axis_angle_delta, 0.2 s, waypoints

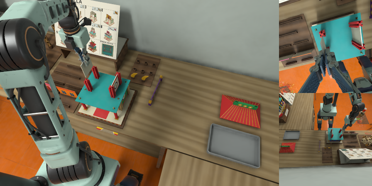R 451 189 1096, 0 0 -100, -1 -100 0, 2. Base. Camera -15 -245 1745, 50 19 -85, 31 -95 -3

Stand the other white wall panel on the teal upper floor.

position: 0.0 0.0 -0.7; gripper: 0.0
base: 0.0 0.0 0.0
